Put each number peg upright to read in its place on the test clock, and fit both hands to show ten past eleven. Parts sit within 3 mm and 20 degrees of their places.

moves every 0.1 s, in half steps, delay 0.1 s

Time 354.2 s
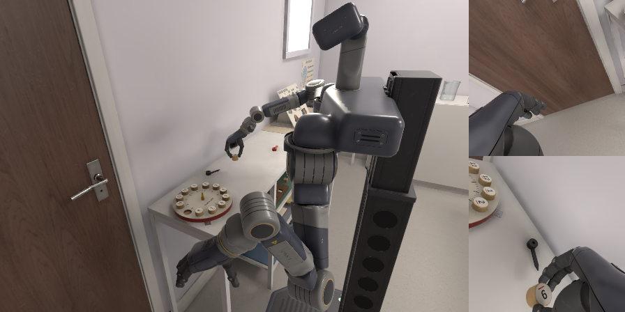C524 R497633540501600500400501504024t515526624i523566625m506563626r490543556l478541551e596558552 L484623351500600500597500478096t515512623i521394624m504394625r487393622l472396602e545637355

R463500426500462500500e448518502
R463500424498464502500e448520500
R463498424498464502500
R465498424500462500500
R465498426500462500500
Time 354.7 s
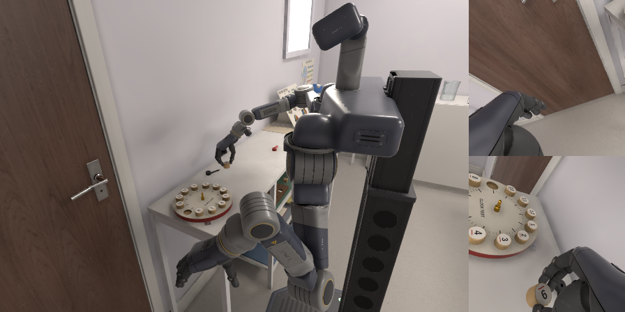C524 R486633520500600500405500469024t515526624i523566625m506563626r490543556l478541551e583564552 L484623351500600500597500477096t515512623i521394624m504394625r487393622l472396602e545637355

R463498426500464500500e434520488
R463498426500464500500e434518484
R465498424498462502500e433520480
R465500426498462502500
R463498426500464500500t502527491i499487496m499486494
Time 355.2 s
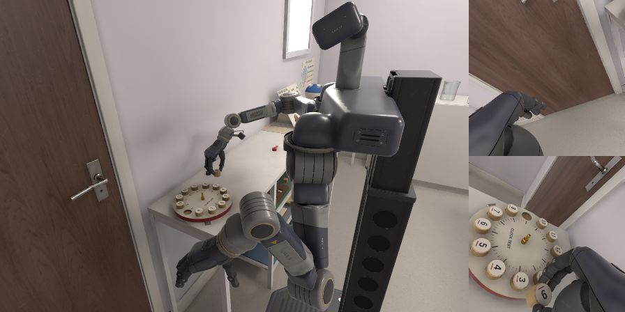C524 R476633499500600500422500437024t515526624i523566625m506563626r490543556l478541551e565570548 L484623351500600500597500478096t515512623i521394624m504394625r487393622l472396602e545637356

R465498426500464500500
R465498426500464502500t502528490i498486495m500485493e426514456
R465500426500464502500t502531489i498484495m500484493e423510449
R463500426500462500500t503535486i497483494m500482491e424510441
R463498426500462500500e428512434
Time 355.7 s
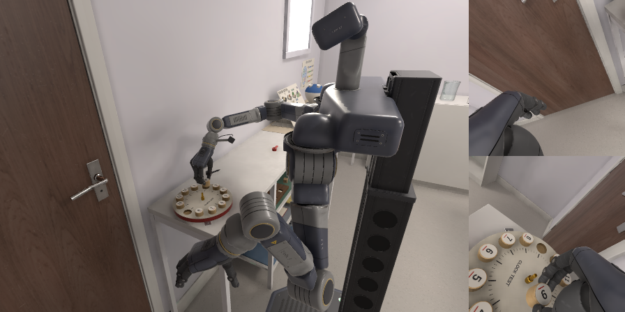C524 R465633479500600500449500414023t515526624i524565625m507563626r490543556l478541551e545575537 L484623351500600500597500478096t515512623i521394624m504394625r487393622l472396602e545637356

R463500426500464502500i497483494e427508426
R465502426500464502500m498483492
R465506428500464500500
R470518433500466500500
R473530445500472502500
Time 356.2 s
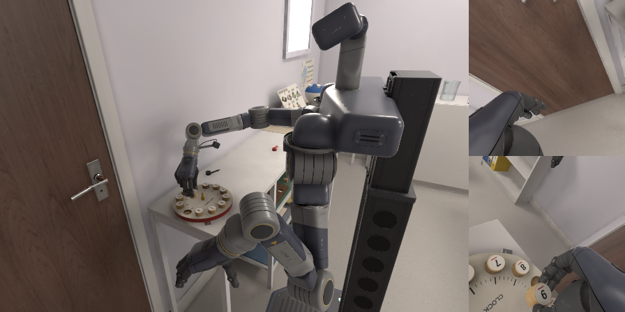C524 R454634456501600500485500401023t515526624i524565625m506563626r490543556l478541551e523578510 L484623351500600500597500478096t515512623i521394624m504394625r487393622l472396602e545637355

R486536467500484502500
R497536488500494502500
R500522502t503532489i498484495m499484493
Rt502525492i498488496m499487494r500500499
R502500502500500500500
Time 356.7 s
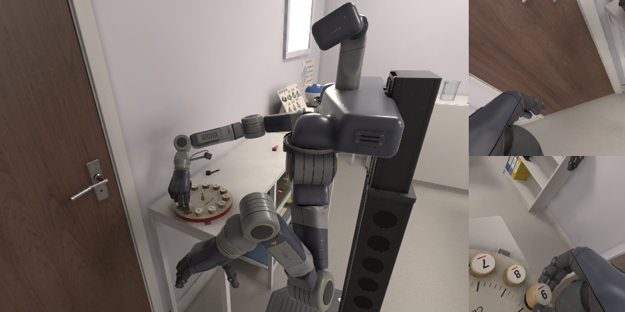C524 R451642450500600500496500400023t515526624i524565625m506563626r490543556l478541551e520582501 L484623351500600500597500478096t515512623i521394624m504394625r487393622l472396602e545637355

hold
hold
hold
hold
R504498503
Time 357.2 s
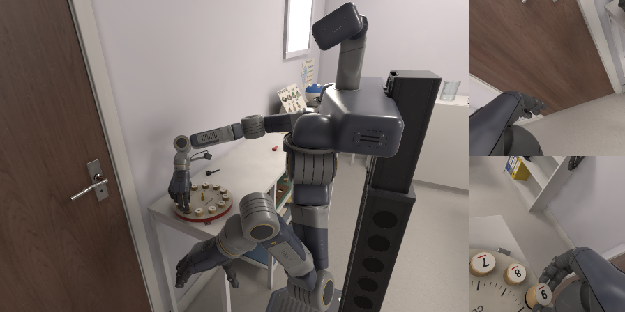C524 R451642450500600500496500400023t515526624i523566625m505563626r490543556l478541551e520582501 L484623351500600500597500478096t515512623i521394624m504394625r487393622l472396602e545637355

R504498503
R504498503
hold
hold
hold
R502500500500498500500
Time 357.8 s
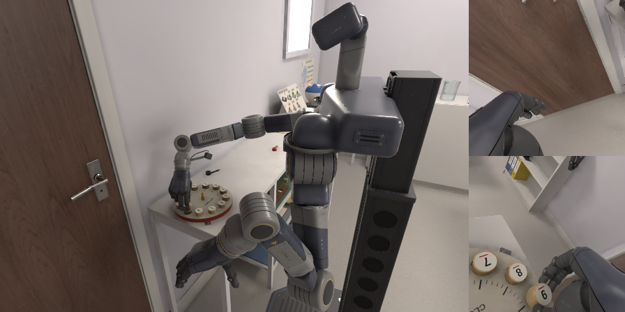C524 R451642451500600500496500400023t515526624i523566625m505563626r490543556l478541551e520582502 L484623351500600500597500478096t515512623i521394624m504394625r487393622l472396602e545637355

R498502498500492500500
R497504494500490500500
R500506496
R504508500
R504508502
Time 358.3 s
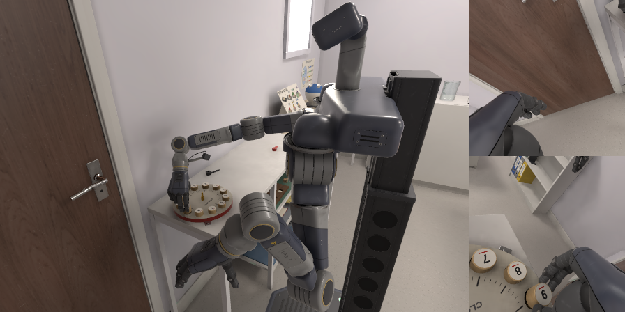C524 R450643450500600500501500400023t515526624i523566625m505563626r490543556l478541551e518582497 L484623350500600500597500478096t515512623i521394624m504394625r487393622l472396602e545637355

R502506502
R502508502
R502510502t502529490i499486495m500486494
R504512502t502532488i498484495m500485493
R504514502t503535486i498483494m500483492
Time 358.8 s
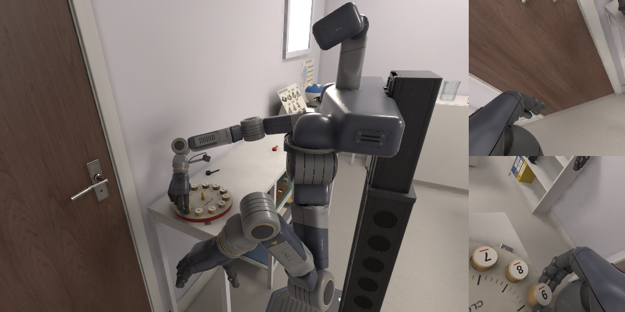C524 R450645450500600500501500400023t515526624i523565625m505563625r490543556l478541551e518583496 L484623351500600500597500478096t515512623i521394624m504394625r487393622l472396602e545637356

R504516502
R504516502
R504518502
R506520501
R506520501
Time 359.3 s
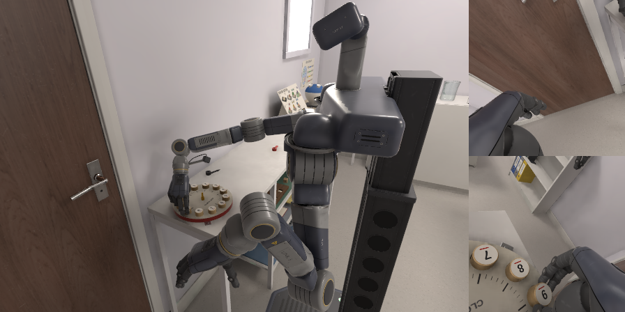C524 R450646450500600500501500400023t515526624i524565625m506563625r490543556l478541551e518583496 L484623351500600500597500478096t515512623i521394624m504394625r487393622l472396602e545637356

R504522502
R504524502
R506524501
R500500500500500500500
hold
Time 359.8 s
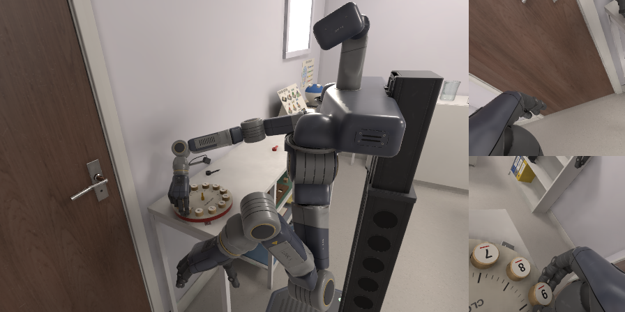C524 R450647450500600500501500400023t515526624i524565625m506562625r490543556l478541551e518584495 L484623351499600500597500478096t515512623i521394624m504394625r487393622l472396602e545637356

hold
hold
hold
hold
R502500502t501520494i498491497m499491496
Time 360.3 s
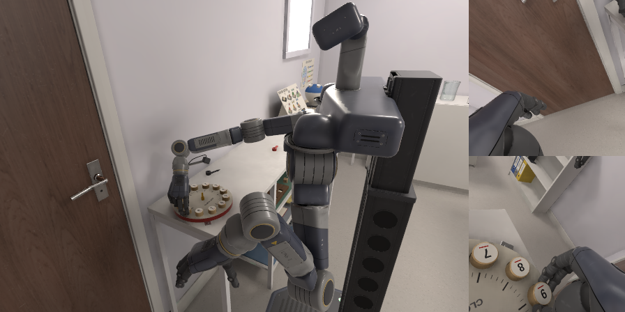C524 R449647450500600500501500400023t515526624i524566625m506562625r490543556l478541551e518584495 L484623351500600500597500478096t515512623i521394624m504394625r487393622l472396602e545637355

R502498500t500502500i500499500m500499500
Rt500499500i500501500m500501500
R504494500t500497500i500502500m501503500
R504482502t500497500i500503500m500504500
R504466503t500495500i500507500m500510500r500499502l500499501
R512452513500504500500t500492500i500510500m500513500r500498504l500499503
R521444526500512500500t500494500i500507500r500498507l501498507
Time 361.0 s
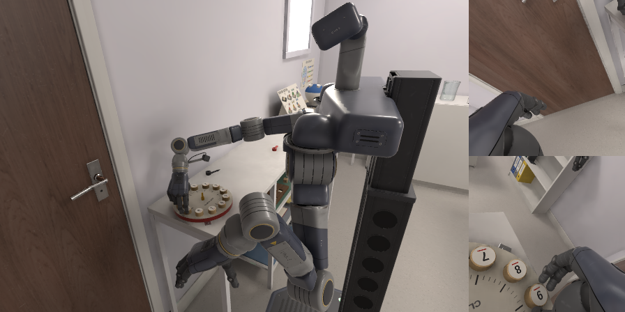C524 R450642450500600500501500400035t515520624i524571625m506569625r490542556l478541551e519582500 L484623351500600500597500478096t515512623i521394624m504394625r487393622l472396602e545637355

R536456552500522500500t500497500e540484600
R553474576500530500500l500500503e563492619
R563488587500536500500r500500502l500500502e579502617
R567494585498536500500r500500502l500500502e585504603
R567498585498536500500r500500502e591502590
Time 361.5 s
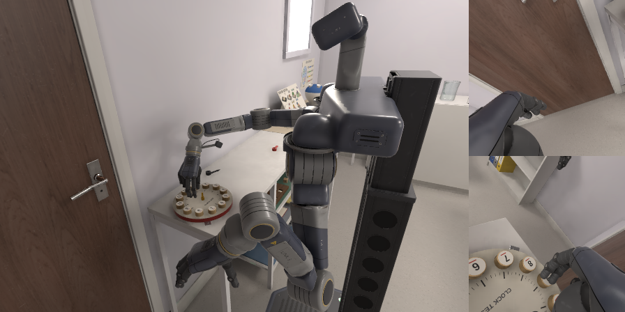C524 R460634465499600500478500402046t515516624i524577625m506577625r490541563l478540557e532580524 L484623351500600500597500478096t515512623i521394624m504394625r487393622l472396602e545637355

R565500587500536498500t500501500r500500502e596498577
R565500587500538498500e601498566
R563498587500538500500e599496555
R563500589500536500500e600494544
R563500589500536498500e603494536
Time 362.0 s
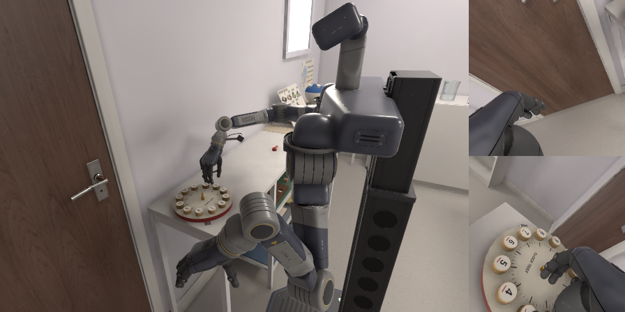C524 R477634489499600500445499416046t515516624i524577625m506577625r490541565l478539559e559579545 L484623351500600500597500478096t515512623i521394624m504394625r487393622l472396602e545637355

R563500587500536498500e600492526
R563498587500536500500e603494518
R563500587500538500500e602492510
R563500587500538500500e599492502
R563498585500536498500e590494495
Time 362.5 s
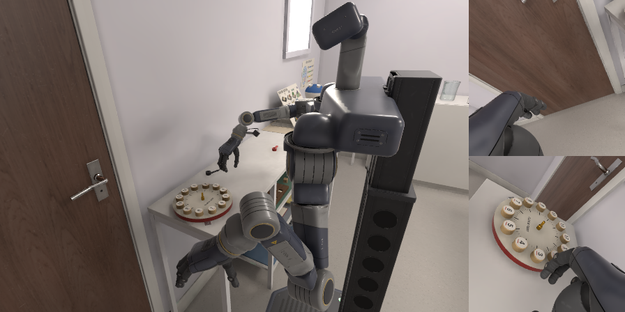C524 R494634514499600499420499441045t515516624i524577625m506577625r490541566l478539559e588577552 L484623351500600500597500478096t515512623i521394624m504394625r487393622l472396602e545637356

R563500585500536498500e587492489
R563500587502538500500e585490484
R563500587502538500500e580490480
R563500587500536500500e568492478
R563500585500536498500
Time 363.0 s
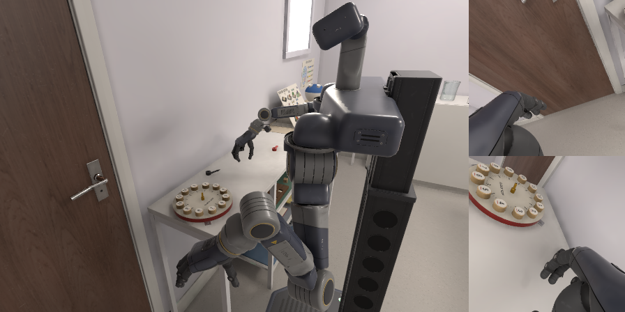C524 R511634538499600500404499473045t515516624i524577625m506577625r490541566l478539559e613575548 L484623351500600500597500478096t515512623i521394624m504394625r487393622l472396602e545637355

R563498587500536498500
R563498587500538500500e553494473
R563500585500538500500e544488477
R563500585502538500500
R563498585502536500500
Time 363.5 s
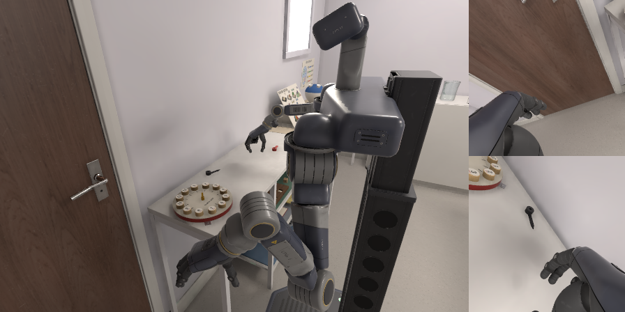C524 R528634562499600499400500508045t515516624i524577625m506577625r490541566l478539559e628574541 L484623351500600500597500478096t515512623i521394624m504394625r487393622l472396602e545637355

R561498587500536500500e526494483
R563500587500538500500e519488488
R563500585502538498500
R563502585500536498500
R561506585500536500500e505500495
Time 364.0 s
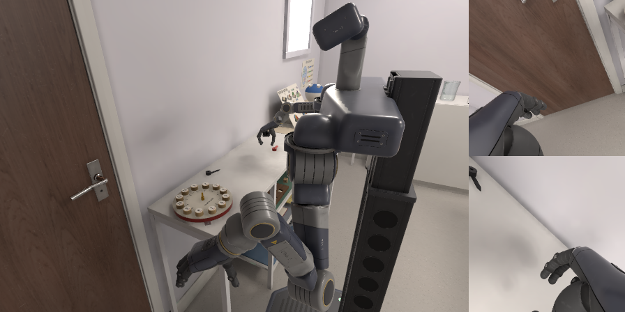C524 R545634586500600500409500542045t515516624i524577625m506577625r490541566l478539559e635572537 L484623351500600500597500478096t515512623i521394624m504394625r487393622l472396602e545637355

R555520574502532500500e502504498
R546532561502528500500e493512505
R526540535500516500500e491518505
R510538513502506500500
R502524500
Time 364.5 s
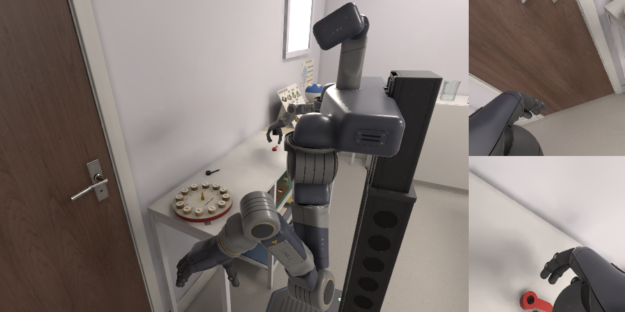C524 R558641604499600499424500565045t515516624i524577625m506577625r490541566l478539559e634575537 L484623351500600500597500478096t515512623i521394624m504394625r487393622l472396602e545637355

hold
R502498498
R502498498500500500500
R500500498t500503500i499497500m500497500
R500510496t500505500i499496500m500495500
R499524494i500496500
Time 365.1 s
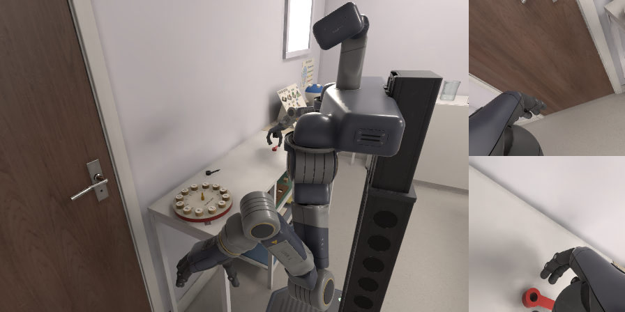C524 R558645605500600500424500565045t515517624i524576625m506577625r490541566l478539559e634577537 L484623351500600500597500478096t515512623i521394624m504394625r487393622l472396602e545637356

R500528496t500505500i500496500m500495500
R500526498t500504500i500496500m500495500
R502518498t500504500i500496500m500495500
R502508498t500504500i500496500m500495500
Rt500504500i500496500m500495500
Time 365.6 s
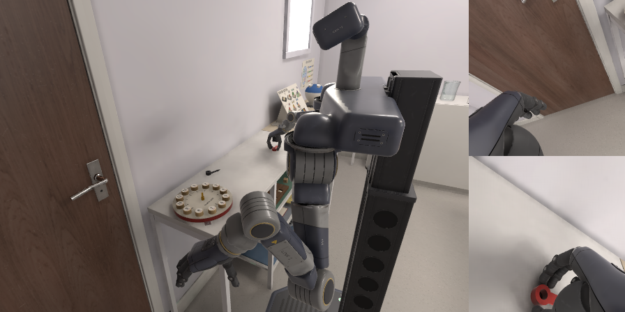C524 R558651604500600500424500565031t515524625i524570625m506569625r490541566l478539559e633581537 L484623351500600500597500478096t515512623i521394624m504394625r487393622l472396602e545637356

Rt500505500i500496500m500495500
Rt499505500i500496500m500495500
Rt499500500i500496500m500499500
Rt500504499i499500500m500498499
R502496498t501511497i499498499m500496498r500500499l500500499
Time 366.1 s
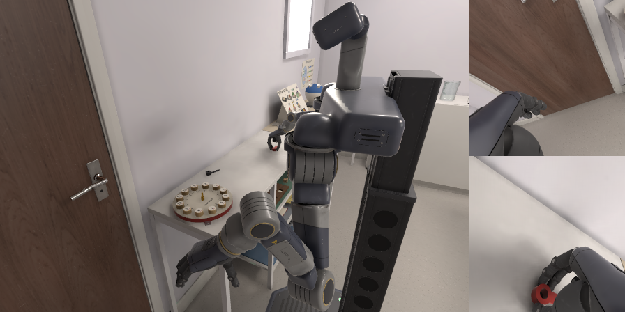C524 R558652604500600500424500565023t515527625i524565625m506564626r490541566l478539559e633581537 L484623351500600500597500478096t515512623i521394624m504394625r487393622l472396602e545637356

R502486498t502518495i499495498m499493497r500500497l501500497
R502472498t502518495i499493498m499492497
R502456498i499492498m499491497r500500497e504470503
R500440498r500500497l501500498
R490432483500492500500l500500498
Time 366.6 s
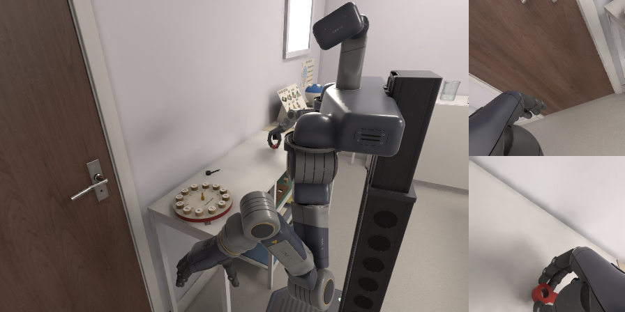C524 R558646604500600500424500565020t515529624i523565625m506564625r490541563l479539557e634578537 L484623351500600500597500478096t515512623i521394624m504394625r487393622l472396602e545637356

R475430463500484500500r500500497l500500498
R459448441500476500500m500491496l500500498e508472497
R449468424500468500500r500501497l500501498e502484500
R444486416500464500500e495496505
R442494416500464500500e491502507
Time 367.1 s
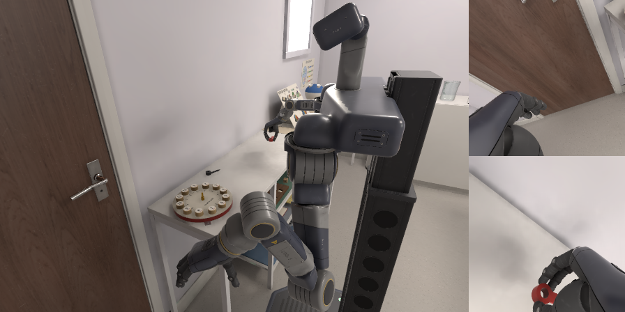C524 R550632593500600500414500551020t516529624i523565625m506563625r490541559l479540553e636570536 L484623351500600500597500478096t515512623i521394624m504394625r487393622l472396602e545637355

R442498416500464500500t501517495m500492497r500501498l500501498e487508510
R440498417498464500500e480508515
R441500414498464500500e474510517
R441498414500464500500r499501499l500501499e468508520
R442498416500464502500e466508520
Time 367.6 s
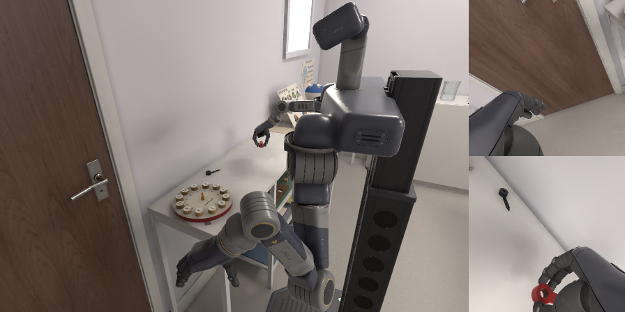C524 R532631567500600500401500515020t516529624i523565625m506563625r490542556l478541551e629572541 L484623351500600500597500478096t515512623i521394624m504394625r487393622l472396602e545637356

R442498416500464502500e458506523
R444498416500464500500e453506524
R444498416500464500500e447506525 Le500500500
R444500416498464500500e441504525
R444500416498464500500e432506524
